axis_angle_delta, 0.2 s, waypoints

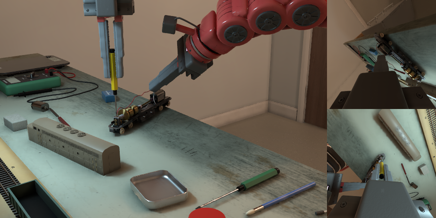R 654 -189 971, 0 0 -100, 80 -60 0, 10. L 527 -247 909, 23 -75 -62, 45 65 -61, 0. Camera 991 447 1140, -54 -78 -32, -82 58 -3

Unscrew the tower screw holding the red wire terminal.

right position: 0.0 -0.1 0.1; gripper: 0.1
left position: 0.0 0.0 -0.3; rotation: 0.82 0.57 0.09 0.4; gripper: 0.0
